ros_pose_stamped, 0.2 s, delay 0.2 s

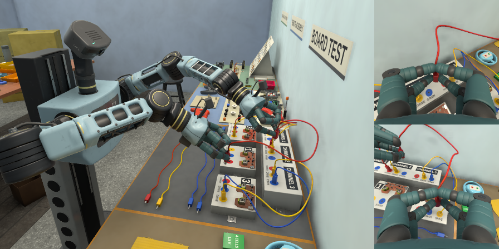R 579 -200 181, 84 11 -53, 19 -98 9, 0, tips 19 -4 109, 19 8 109, -19 15 131, -19 -8 128. L 714 -59 188, 77 -41 -49, -49 -87 -3, 0, tips 19 4 109, 19 -8 109, -19 -13 130, -19 10 128. Base. Camera 612 -814 539, -21 88 -43, 97 22 -1
right_pose: {position: {x: 0.5789, y: -0.1999, z: 0.1808}, orientation: {x: -0.869, y: -0.104, z: -0.483, w: 0.006}}
right_gripper: {position: 0.0000}
right_thumb: {thumb_x: 0.0186, thumb_y: -0.0042, thumb_z: 0.1093}
right_index: {index_x: 0.0186, index_y: 0.0082, index_z: 0.1091}
right_middle: {middle_x: -0.0186, middle_y: 0.0146, middle_z: 0.1309}
right_ring: {ring_x: -0.0186, ring_y: -0.0083, ring_z: 0.1282}
left_pose: {position: {x: 0.7135, y: -0.0593, z: 0.1875}, orientation: {x: 0.832, y: -0.226, z: 0.493, w: 0.115}}
left_gripper: {position: 0.0000}
left_thumb: {thumb_x: 0.0186, thumb_y: 0.0043, thumb_z: 0.1093}
left_index: {index_x: 0.0186, index_y: -0.0080, index_z: 0.1092}
left_middle: {middle_x: -0.0186, middle_y: -0.0134, middle_z: 0.1299}
left_ring: {ring_x: -0.0186, ring_y: 0.0100, ring_z: 0.1284}
base: {forward: 0.0000, left: 0.0000, turn_left: 0.000}

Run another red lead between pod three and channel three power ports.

right_pose: {position: {x: 0.5817, y: -0.1466, z: 0.1232}, orientation: {x: -0.839, y: -0.029, z: -0.542, w: 0.032}}
right_thumb: {thumb_x: 0.0186, thumb_y: -0.0031, thumb_z: 0.1076}
right_index: {index_x: 0.0186, index_y: 0.0052, index_z: 0.1073}
right_middle: {middle_x: -0.0186, middle_y: 0.0015, middle_z: 0.1256}
right_ring: {ring_x: -0.0186, ring_y: 0.0049, ring_z: 0.1216}
left_pose: {position: {x: 0.7182, y: -0.0947, z: 0.1444}, orientation: {x: 0.817, y: -0.196, z: 0.527, w: 0.127}}
left_gripper: {position: 0.0001}
left_thumb: {thumb_x: 0.0186, thumb_y: 0.0032, thumb_z: 0.1079}
left_index: {index_x: 0.0186, index_y: -0.0055, index_z: 0.1077}
left_middle: {middle_x: -0.0186, middle_y: -0.0032, middle_z: 0.1258}
left_ring: {ring_x: -0.0186, ring_y: 0.0001, ring_z: 0.1243}
base: {forward: 0.0001, left: -0.0001, turn_left: 0.000}
